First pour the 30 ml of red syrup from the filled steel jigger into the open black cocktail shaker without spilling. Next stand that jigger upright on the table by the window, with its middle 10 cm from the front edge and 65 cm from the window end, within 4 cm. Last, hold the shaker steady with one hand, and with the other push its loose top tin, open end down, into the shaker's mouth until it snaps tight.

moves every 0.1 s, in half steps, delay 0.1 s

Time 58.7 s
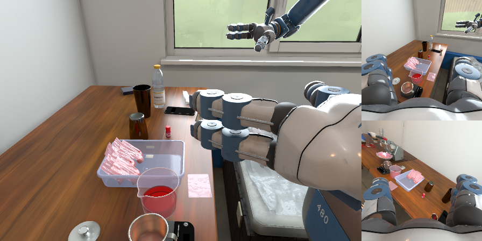C528 R555534462415515450448474581114t500428616i515570617m485570617e623479431 L523527306462507592592497538115t500572616i515429617m485429617e589461248

hold
R498500500
R491504506500502498500
R478512513501506494500
R464520522502510489500
R449528529501512485500
R434534536500518482500
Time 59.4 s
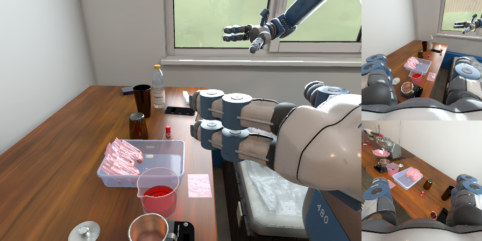C528 R551537464414519453450476583114t500428616i515570617m485570617e621481432 L523528305462507592592497538115t500572616i515429617m485429617e589461248

R421538544500522480500
R410538551500528480500
R401538554500532480500
R395536556500538480500
R389532555498542482500e453524511
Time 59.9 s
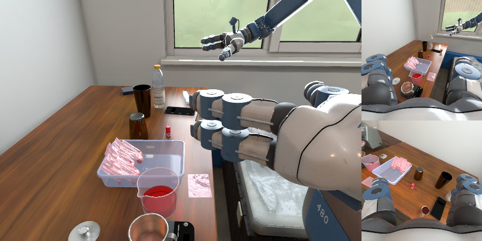C528 R528547476410534472465485592114t500428616i515570617m485570617e612487437 L523527306462507592592497538115t500572616i515429617m485429617e589461248

R386524553497544484500e449526510
R388518551498548488500e442524505
R389510545498550492500e436522498
R395502535497550495500e436522494
R404496527496550499500
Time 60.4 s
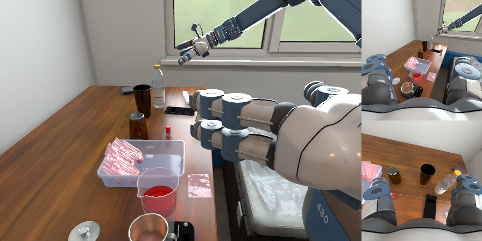C528 R497553490411546508503490599114t500428616i515571617m485571617e597494439 L523528306462507592592497538115t500572616i515429617m485429617e589461248

R414490519496548503500
R422486509497546505500
R433482503497542507500
R445482499498536509500e454518485
R456482496498532509500
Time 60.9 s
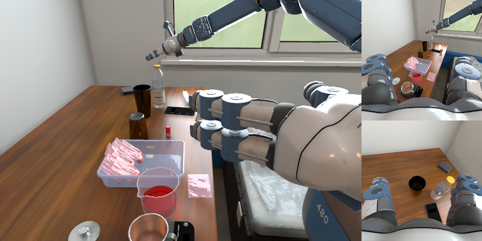C528 R474551494421545542544495590114t500428616i515571617m485571617e580499435 L523528305462507592592497538115t500572616i515429617m485429617e589461248

R466482493498526509500
R476488491499520506500
R485490495499512504500
R494494499500506502500
hold
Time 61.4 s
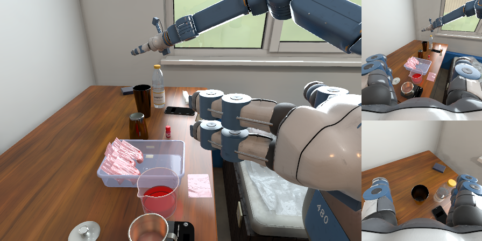C528 R466547492429541557562500578114t500428616i515571617m485571617e572502431 L523528305462507592592497538115t500572616i515429617m485429617e589461248

R500500498500500500500
hold
hold
R502502500 L502500500
R502510500e497508496 L502508500e500510500
R500522500e497520496 L500522500e500524500
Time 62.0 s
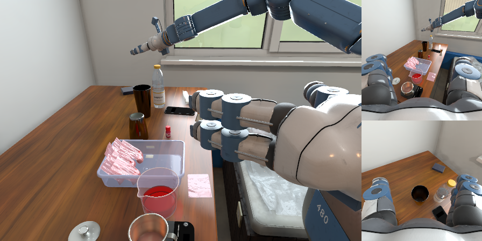C528 R465547492429541558563500577114t500428616i515571617m485571617e572502431 L523528306462507592592497538115t500572616i515429617m485429617e589461248

R500534500e500534498 L500536500e500536500
R500546500e500544502 L500546500e496542499
R502552500e501548504 L502552500e489546498
R502546500e500544502 L500546500e494544499
R500538500e500540500 L500540500e500542500
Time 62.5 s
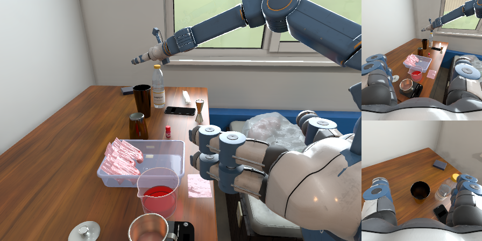C528 R466558492429541558563500577114t500428616i515571617m485571617e571511431 L523538305462507592592497538115t500572616i515429617m485429617e588471248

R500536500e500540500 L502538500e502540500
R500538500e500540500 L502538500e502540500
R500540500e500540500 L500538500e500540500
R500538500e500538500 L500538500e500540500
R502536500e500538500 L500538500e500538500
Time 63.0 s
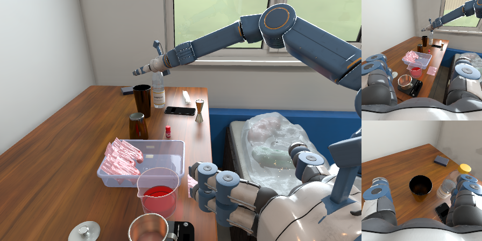C528 R465569492429541558563500577114t500428616i515571617m485571617e571523431 L523549305462507592592497538115t500572616i515429617m485429617e588482248

R502536500e500538500 L502538500e500540502
R500538500e500540500 L502538500e502540502
R500540500e500540500 L500538500e502540500
R500534500e500536498 L500534500e504538501
R500522500e501528496 L500524500e511532504
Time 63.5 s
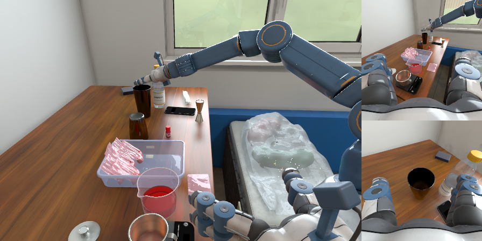C528 R465580492429541558563500577114t500428616i515571617m485571617e571534431 L523560305462507592592497538115t500572616i515429617m485429617e588493248

hold
R502500500
hold
hold
hold
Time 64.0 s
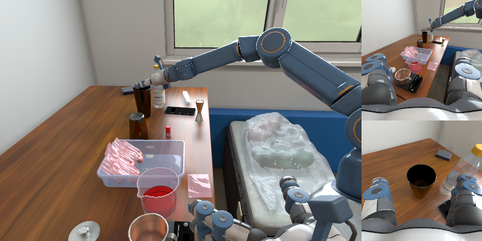C528 R465582492429541558563500577114t500428616i515571617m485571617e571537431 L523563306462507592592497538115t500572616i515429617m485429617e589497248

R498504502t500501500i500499500m500499500
R495510505500500502500t500502501i500498501m500498501
R491518508503500505500t500501500i500499500m500499500
R488526513505500507500t500502501i500498501m500498501
R481536516508500509500t500501500i500499500m500499500
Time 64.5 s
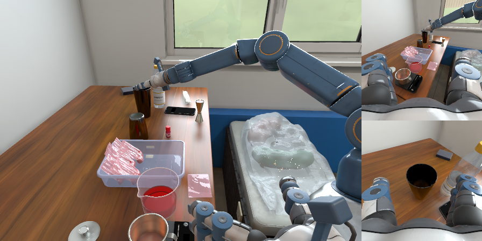C528 R464585493429539558563500577114t500430616i515569618m485569618e571540432 L523563305462507592592497538115t500572616i515429617m485429617e589497248

R475542519508500509500
R476542521508500509500t500503501i500498501m500498501
R475538519506500509500t500504499i500497499m500497499
R479534518505500507500
R481528516505500505500t500503499i500497499m500497499
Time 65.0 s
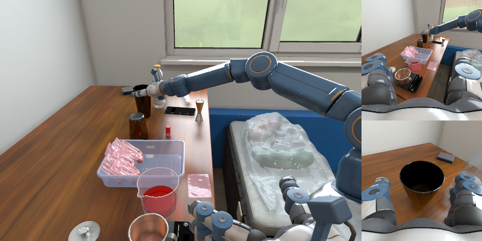C528 R458596498426530560563500577112t500433617i515567618m485567618e565557434 L523563306462507592592497538115t500572616i515429617m485429617e589497248

R486518511t500503499i500497499m500497499
R491510506500500502500t500502500i500499500m500499500
R495504505500500502500t500505501i500497501m500497501
R496502503t500501500i500499500m500499500
Rt500504501i500496501m500496501
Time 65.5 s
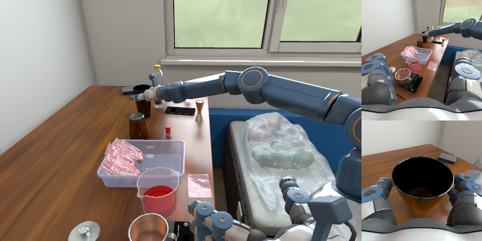C528 R455601501425526561563500577103t500437616i515563618m485563618e561567431 L523563305462507592592497538115t500572616i515429617m485429617e589497248

Rt500500499i500501500m500501500
Rt500502499i500499499m500499499
Rt500503499i500497499m500497499
Rt500505500
Rt500506500i500496500m500496500
Rt500506500i500495500m500495500
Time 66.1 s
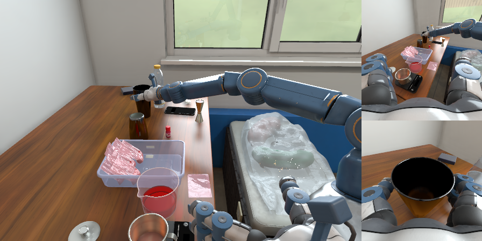C528 R454601501425526561563500577093t500442616i515558617m485558617e560568431 L523563306462507592592497538115t500572616i515429617m485429617e589497248

Rt500505500i500495500m500495500
Rt500505500i500495500m500495500
Rt500506500i500495500m500495500
R500500500i500495500m500495500
Rt500500501i500495500m500495500
Rt500499500i500500501m500495500
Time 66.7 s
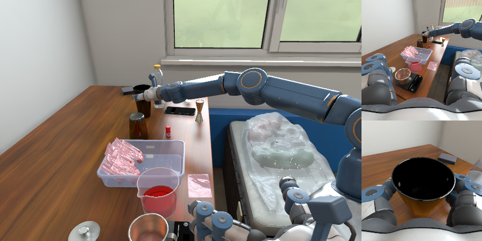C528 R454601501425526561563500577079t500450616i515552617m485551617e560568431 L523563306462507592592497538115t500572616i515429617m485429617e589497248

Rm500499500
Rt500505500i500498500m500499500
Rt500509500i500494500m500497500
Rt500511500i500492500m500494500
hold
Ri500492500m500493500
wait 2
R500490502
R500478502
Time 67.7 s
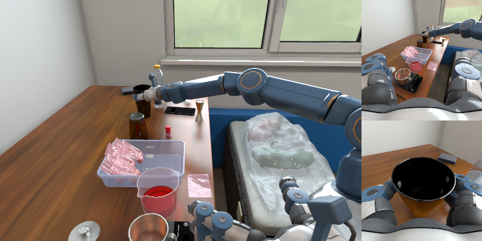C528 R454601501425526561563500577076t500451616i515552618m485549617e560568431 L523563306462507592592497538115t500572616i515429617m485429617e589497248

R502456500
R504442497
R510432490500496500500
R521432482500492500500
R537442472500488500500
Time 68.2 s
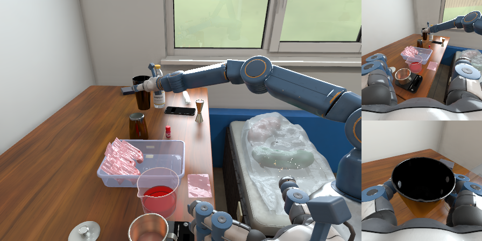C528 R455587500424526559562500579076t500451616i515552618m485549617e562558431 L523563306462507592592497538115t500572616i515429617m485429617e589497248

R549458460500480500500
R562476445500474500500
R573490435500470500500
R576494430500468500500
R577496427498466500500
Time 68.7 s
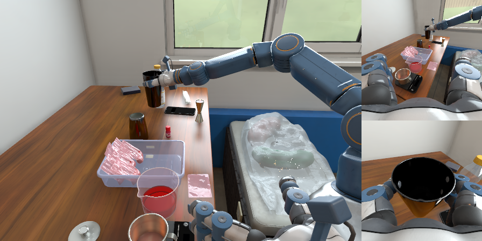C528 R472580486413526542544500590076t500451616i515552618m484549617e587543442 L523563306462507592592497538115t500572616i515429617m485429617e589497248

R577498427498466500500
R577498427500466502500
R573498424500466502500
R566498422500466500500
R558498415500466500500
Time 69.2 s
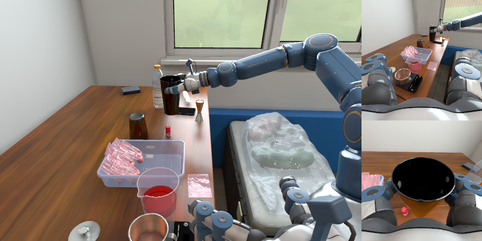C528 R492579466405526514515500599076t500451616i515552618m484549617e616544448 L523563306462507592592497538115t500572616i515429617m485429617e589497248

R554498412498466502500
R547498407498466502500
R542500404498466500500
R540498402500466500500
R538498403500466502500
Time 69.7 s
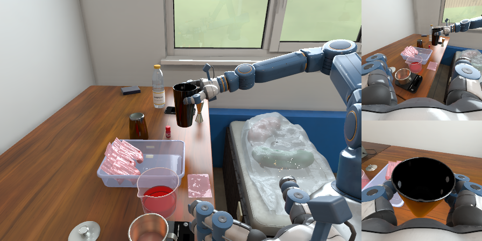C528 R506579441405526484484500599076t500451616i515552618m484549617e632548448 L523563306462507592592497538115t500572616i515429617m485429617e589497248

R536502407498468502500
R535510411498470500500
R530524427500474500500
R523540442500480500500
R516554460500486500500
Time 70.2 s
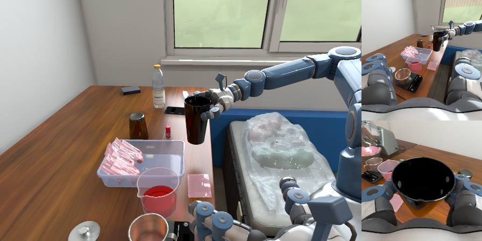C528 R515583418412526460458500591076t500451616i515552618m484549617e638553448 L523563305462507592592497538115t500572616i515429617m485429617e589497248

R509560476500492500500
R504558489500496500500
R502552498
R502536500
R502522500
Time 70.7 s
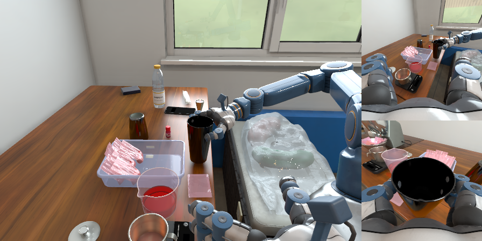C528 R516598413414526455454500589076t500451616i515552618m484549617e637566450 L523563306462507592592497538115t500572616i515429617m485429617e589497248

R500510500
R500506502t500506499i501494500m501495500
Rt500502500i500498500m500498500
Rt500499500i500501500m500501500
R500500500t500499500
Rt500498500i499502500m500502500
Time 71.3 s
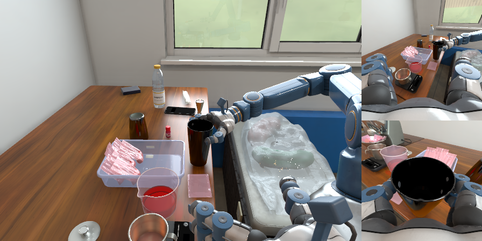C528 R517601414414526455454500589079t500450616i516552618m485550617e637568450 L523563305462507592592497538115t500572616i515429617m485429617e589497248

Rt500498500i499503500m500503500
Rt500493500i500506500m500506500
Rt500488500i500511500m500511500
Ri500508500m500509500
Rt500493500i500503500
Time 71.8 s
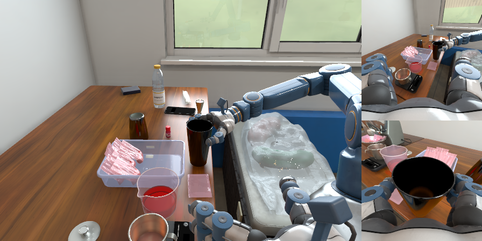C528 R516601414414526455454500589094t500442616i515560618m485557618e637568450 L523563306462507592592497538115t500572616i515429617m485429617e589497248

hold
hold
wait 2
R507496503
R514490507t500497500i500504500m500504500
R525482515t500496500i500505500m500505500
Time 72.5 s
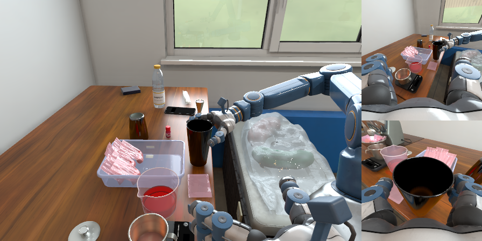C528 R517600414414526455454500589102t500437616i515561618m485561617e638568450 L523563306462507592592497538115t500572616i515429617m485429617e589497248

R533478524498502500500t500497500i500503500m500503500
R539474541498506500500t500494500i500507500m500507500
R542474557500508502500m500505500
R537478574500512502500
R531484586498518502500
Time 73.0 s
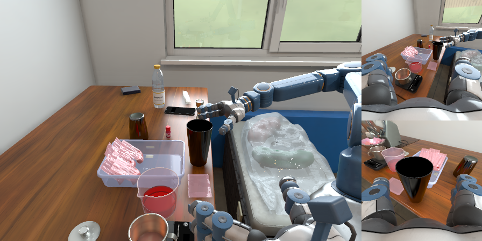C528 R527594425412525460458500591114t500429616i515571618m485570617e649565446 L523563305462507592592497538115t500572616i515429617m485429617e589497248

R523490595499522504500t500499500i500499500
R520494602499524504500
R519498604499524504500
R519500604499524504500
R521506604499524504500
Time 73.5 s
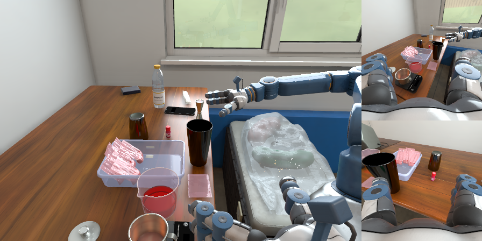C528 R533592452405522479478500598114t500428616i515570618m485570617e658567442 L523563305462507592592497538115t500572616i515429617m485429617e589497248

R522508602499524504500
R522510600499524504500
R519512594500524502500
R516512580500520502500
R515508564500516502500
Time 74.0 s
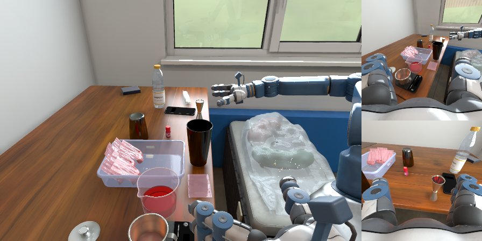C528 R539595479402519500500500600114t500428616i515570618m485570617e659573441 L523563306462507592592497538115t500572616i515429617m485429617e589497248

R511506545500512502500
R507504527500508502500
R502502512
hold
hold
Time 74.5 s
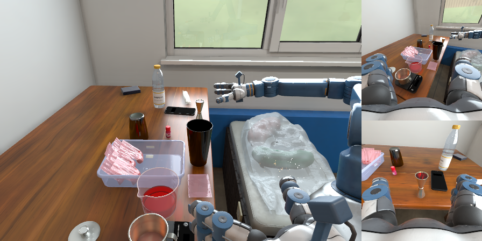C528 R541596488402517507507500600114t500428616i515570618m485570617e658576441 L523563306462507592592497538115t500572616i515429617m485429617e589497248

hold
R496504501t500505500i500495500m500494500
R492510502t500511500i500489500m500489500
R484520501t500512500i500489500m500488500
R476530503t500511499i500490499m500490499
R468542504500502500500t500511499i500490499m500489499
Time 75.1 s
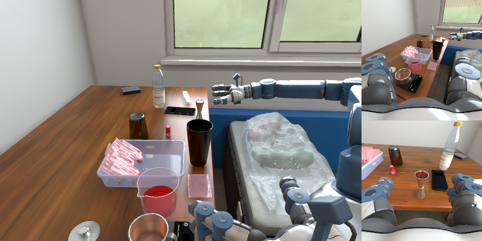C528 R538599488402517507507500600099t500438616i515560618m485559618e656577442 L523563305462507592592497538115t500572616i515429617m485429617e589497248

R462548504t500511500i500490500m500489500
R458548504500502500500t500512500i500489500m500488500
R460548506t500512500i500488500m500488500
R464542503t500512500i500489500m500488500
R470532502t500512500i500488500m500488500
